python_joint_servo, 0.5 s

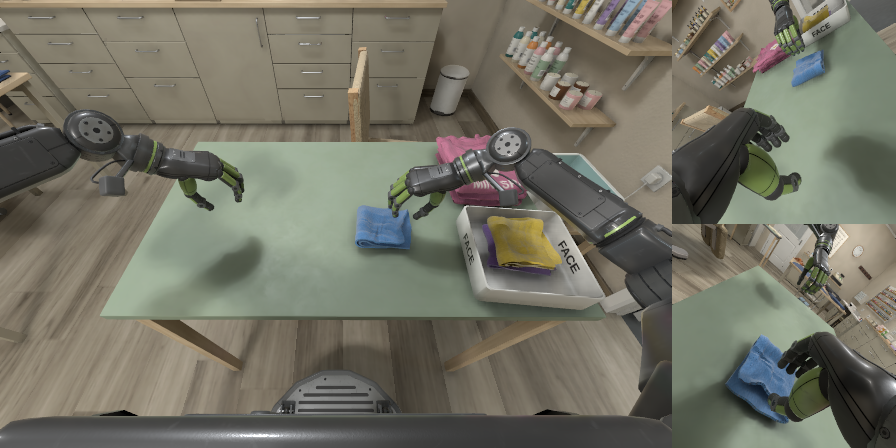R joints 58 50 -57 89 114 -68 -61, 478 -164 76, 1 24 -97, 4 97 24, 36, tips 15 21 124, 21 72 125, 4 72 125, -13 73 122, -27 75 110. L joints 93 67 -99 98 124 -51 -52, 479 244 117, 5 -13 -99, -36 92 -14, 46, tips 15 -17 124, 21 -77 125, 4 -78 126, -13 -78 122, -28 -80 109. Torso joints 361. Base. Head 0 52. Camera 97 -1 523, 62 0 -79, 0 -100 0
right.servo_j([1.015, 0.878, -1.002, 1.561, 1.984, -1.192, -1.073])
right.gripper.move(0.036)
right.move_thumb(0.015, 0.021, 0.124)
right.move_index(0.021, 0.072, 0.125)
right.move_middle(0.004, 0.072, 0.125)
right.move_ring(-0.013, 0.073, 0.122)
right.move_little(-0.027, 0.075, 0.110)
left.servo_j([1.631, 1.167, -1.721, 1.704, 2.173, -0.897, -0.901])
left.gripper.move(0.046)
left.move_thumb(0.015, -0.017, 0.124)
left.move_index(0.021, -0.077, 0.125)
left.move_middle(0.004, -0.078, 0.126)
left.move_ring(-0.013, -0.078, 0.122)
left.move_little(-0.028, -0.080, 0.109)
torso.move(0.361)
base.move(0.000, 0.000, 0.000)
head.move(-0.002, 0.906)

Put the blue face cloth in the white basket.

right.servo_j([1.188, 0.800, -1.114, 1.633, 1.819, -1.248, -0.814])
right.gripper.move(0.042)
right.move_thumb(0.015, 0.019, 0.124)
right.move_index(0.021, 0.074, 0.125)
right.move_middle(0.004, 0.076, 0.125)
right.move_ring(-0.013, 0.075, 0.122)
right.move_little(-0.027, 0.078, 0.110)
left.servo_j([1.631, 1.167, -1.722, 1.705, 2.172, -0.896, -0.900])
left.move_thumb(0.015, -0.016, 0.124)
left.move_middle(0.004, -0.078, 0.125)
left.move_little(-0.027, -0.080, 0.109)
